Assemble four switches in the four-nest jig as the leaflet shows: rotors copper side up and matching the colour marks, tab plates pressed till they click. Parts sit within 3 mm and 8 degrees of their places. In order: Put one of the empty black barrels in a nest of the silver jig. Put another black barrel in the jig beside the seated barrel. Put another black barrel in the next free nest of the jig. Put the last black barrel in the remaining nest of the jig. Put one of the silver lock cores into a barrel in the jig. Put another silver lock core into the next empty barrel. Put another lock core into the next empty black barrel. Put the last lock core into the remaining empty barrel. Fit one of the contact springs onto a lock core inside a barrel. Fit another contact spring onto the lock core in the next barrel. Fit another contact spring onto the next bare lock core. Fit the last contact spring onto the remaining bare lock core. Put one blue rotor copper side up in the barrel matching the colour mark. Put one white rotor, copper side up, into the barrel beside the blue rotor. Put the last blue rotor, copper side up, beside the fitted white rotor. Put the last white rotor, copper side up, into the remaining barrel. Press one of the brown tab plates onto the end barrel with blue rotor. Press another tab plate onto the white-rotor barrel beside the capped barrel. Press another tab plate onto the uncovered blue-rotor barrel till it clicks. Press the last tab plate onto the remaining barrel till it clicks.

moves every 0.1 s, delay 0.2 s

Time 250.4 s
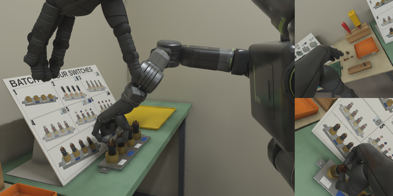C513 R477572409500600500401500512012t518527607i518564609m507545563r490543556l478542551e524510482 L486509326500600500599500487096t515512623i521394624m504394625r487393622l472396602e549511278

Rm500498507r500498506l500499504
Rt499498500m500499507r500499504l501499503
R501498501m500500506r500499506l501500505
R501492501r500499505
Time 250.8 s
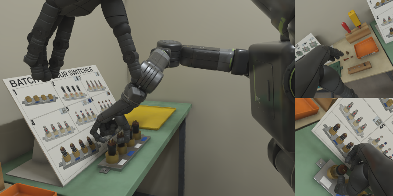C513 R477572409500600500401500512022t517521607i517573608m507543569r490541560l478540554e524510482 L486509326500600500599500487096t515512623i521394624m504394625r487393622l472396602e549511278

R501483501r500498503l500500503
R502470501r500500502l500500502e503482500
R502460502m500500501e505476502
R503454505500499500500e507474505
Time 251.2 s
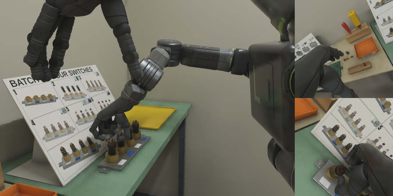C513 R477568409500600500401500512022t517521607i517573608m507543574r490540565l479539558e525507482 L486509326500600500599500487096t515512623i521394624m504394625r487393622l472396602e549511278

R505453508
R508455512
R510461516
R512468520500499500500
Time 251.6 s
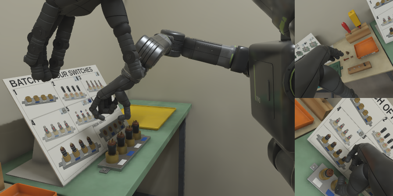C513 R478550411500600500401500511022t517521607i517573608m507543574r490541566l479539559e528497485 L486509326500600500599500487096t515512623i521394624m504394625r487393622l472396602e549511278

R515475524
R517482528
R519488532e517493529
R522494538500499499500
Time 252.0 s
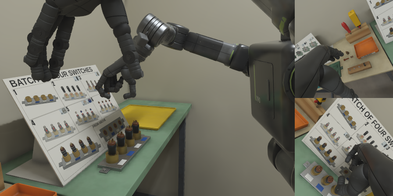C513 R483539419499600500400499510022t517521607i517573608m507543574r490541566l479539559e533493494 L486509326500600500599500487096t515512623i521394624m504394625r487393622l472396602e549511278

R525499542
R525502542
R523506537500499500500
R516509526
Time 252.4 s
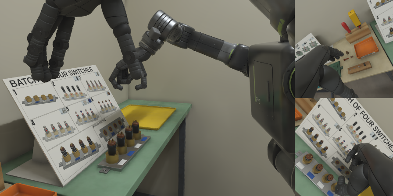C513 R492537433500600500400500509022t517521607i517573608m507543574r490541566l479539559e543494509 L486509326500600500599500487096t515512623i521394624m504394625r487393622l472396602e549511278

R510510515
R504507507
hold
hold
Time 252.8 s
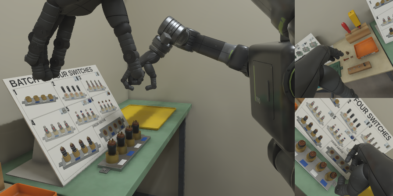C513 R497540443500600500400500508022t517521607i517573608m507543574r490541566l479539559e548497516 L486509326500600500599500487096t515512623i521394624m504394625r487393622l472396602e549512278

hold
hold
hold
hold
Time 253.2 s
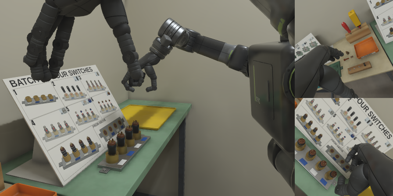C513 R497541443500600500400500508022t517521607i517573608m507543574r490541566l479539559e548497516 L486509326500600500599500487096t515512623i521394624m504394625r487393622l472396602e549512278

hold
hold
hold
hold
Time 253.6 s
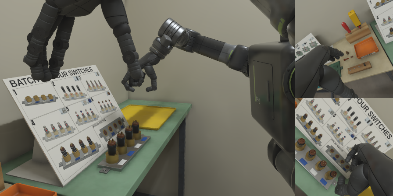C513 R497541443500600500400500508022t517521607i517573608m507543574r490541566l479539559e548497516 L486509326500600500599500487096t515512623i521394624m504394625r487393622l472396602e549512278

hold
hold
hold
hold
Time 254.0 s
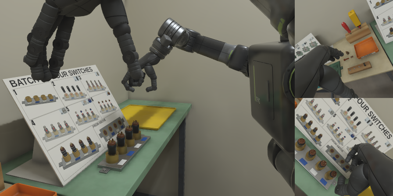C513 R497541443500600500400500508022t517521607i517573608m507543574r490541566l479539559e548497516 L486509326500600500599500487096t515512623i521394624m504394625r487393622l472396602e549512278

done
